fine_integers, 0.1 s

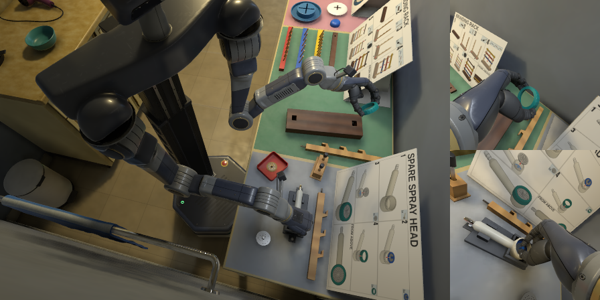R 508 39 44, 0 0 -100, 86 50 0, 0, tips 15 35 124, 16 56 124, 6 44 67, -10 42 59, -21 41 53. L 437 448 232, 76 -6 -64, -8 -100 0, 52, tips 16 -13 124, 24 -79 126, 7 -80 125, -10 -43 56, -22 -42 51. Base. Camera 531 -224 1009, -37 26 -89, 69 72 -8
50804,3884,4430,-15659,-27220,-41,0,1509,3532,12357,1621,5584,12434,640,4408,6661,-984,4150,5883,-2119,4058,5337,43711,44765,23222,28168,-1149,13091,5180,1586,-1263,12436,2391,-7908,12562,651,-7978,12534,-1023,-4272,5602,-2201,-4190,5061,0,0,0

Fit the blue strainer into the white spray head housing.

50749,3887,4228,-15637,-27203,22,757,1510,2984,12461,1519,6240,12538,634,4427,6625,-997,4146,5874,-2076,4059,5308,43740,44793,23203,28173,-1152,13086,3724,1731,-3100,12191,2178,-6923,12419,673,-7089,12310,-1058,-4216,5587,-2135,-4109,5101,11,1,-1
